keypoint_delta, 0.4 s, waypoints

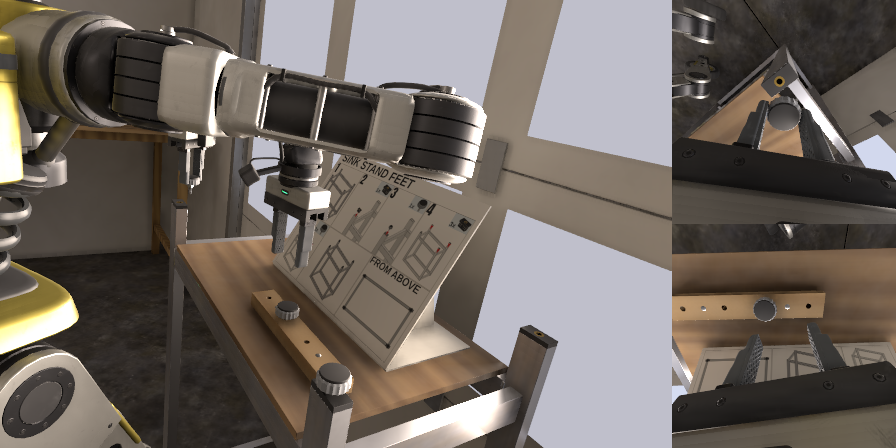R -37 291 723, 0 100 -1, -68 0 73, 55. L -300 268 1047, 0 100 0, 34 0 94, 37. Base. Camera 421, 4 30 95, 99 -14 0

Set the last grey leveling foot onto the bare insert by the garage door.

R508553470501501500501500500 L505503504487499465514499535 B500500500
